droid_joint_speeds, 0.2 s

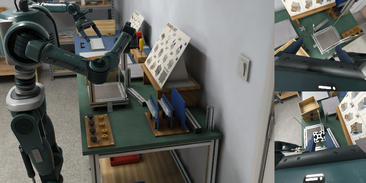R joints 69 27 -63 93 98 -65 -33, 484 43 1143, 0 77 -64, 100 0 0, 30. L joints 77 108 -73 135 107 -51 -16, 353 321 1153, 49 -42 -76, -64 -77 1, 110. Torso joints 506. Base. Camera 239 -1580 1641, 17 90 -41, 98 -20 -2

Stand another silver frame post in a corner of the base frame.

[-0.24, 0.02, -0.06, -0.03, -0.11, 0.14, -0.18, 1.00, 0.00, -0.01, 0.00, 0.00, 0.00, 0.00, 0.01, 0.00, 0.000, 0.000, 0.000, 0.00]
